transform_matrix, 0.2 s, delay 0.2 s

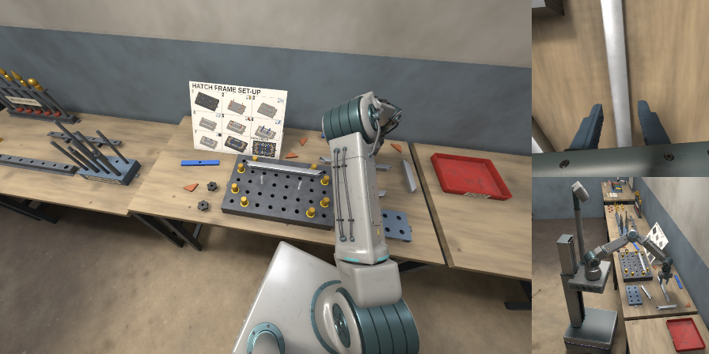R 666 58 68, 0 0 -100, 96 29 0, 41. Base. Head 26 56. Camera -13 181 726, 50 25 -83, 44 -90 0
matrix: -0.292 0.956 0.004 0.666 0.956 0.292 0.000 0.058 -0.001 0.004 -1.000 0.068; gripper: 0.041
base: 0.000 0.000 0.000
head: 0.461 0.976

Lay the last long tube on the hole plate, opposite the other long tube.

matrix: -0.301 0.954 0.002 0.667 0.954 0.301 -0.001 0.058 -0.002 0.002 -1.000 0.021
